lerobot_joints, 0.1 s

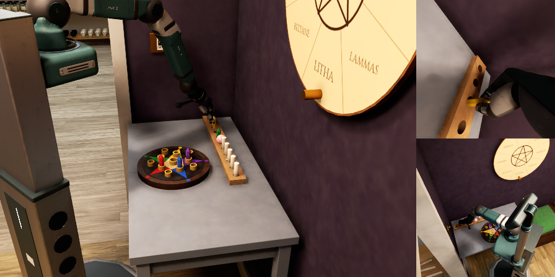R joints 6 89 68 -21 -44, 704 -80 60, 20 -44 -88, 88 47 -4, 1, tips 15 35 124, 16 59 125, 7 44 65. Torso joints 895. Base. Camera -519 -1061 782, 68 57 -46, 64 -77 1
{"j1.pos": 5.9, "j2.pos": 89.2, "j3.pos": 68.0, "j4.pos": -21.1, "j5.pos": -44.1, "grip.pos": 2, "thumb_x.pos": 15.1, "thumb_y.pos": 34.9, "thumb_z.pos": 124.1, "index_x.pos": 15.7, "index_y.pos": 58.6, "index_z.pos": 125.4, "middle_x.pos": 6.8, "middle_y.pos": 44.2, "middle_z.pos": 64.5, "t1.pos": 895.2, "forward.pos": 0.0, "left.pos": 0.0, "turn_left.pos": 0.0}

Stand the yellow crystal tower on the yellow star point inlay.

{"j1.pos": 6.2, "j2.pos": 84.2, "j3.pos": 74.1, "j4.pos": -21.9, "j5.pos": -43.4, "grip.pos": 0, "thumb_x.pos": 17.3, "thumb_y.pos": 50.6, "thumb_z.pos": 119.2, "index_x.pos": 18.7, "index_y.pos": 43.5, "index_z.pos": 119.9, "middle_x.pos": 6.8, "middle_y.pos": 44.9, "middle_z.pos": 63.5, "t1.pos": 895.2, "forward.pos": -0.3, "left.pos": 0.0, "turn_left.pos": 0.0}
